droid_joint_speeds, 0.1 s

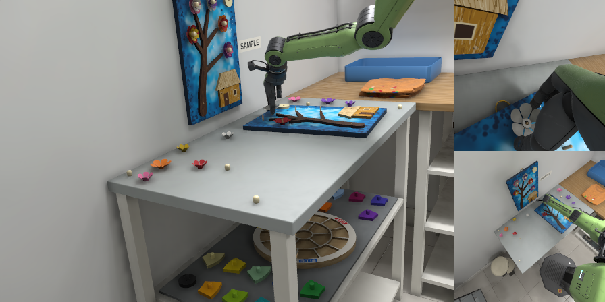R joints 18 36 60 -68 71, 486 -568 39, 2 0 -100, 20 -98 0, 23, tips 15 19 124, 15 70 125, 7 44 71, -10 40 64. Torso joints 793. Base. Camera 336 849 379, 21 -92 -32, -98 -19 -10

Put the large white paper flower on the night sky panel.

[0.00, 0.00, 0.00, 0.00, 0.00, 0.63, 0.000, -0.046, 0.000, 0.000, 0.062, 0.000, 0.000, 0.000, 0.000, 0.000, 0.000, 0.010, 0.000, 0.000, 0.000, 0.00]
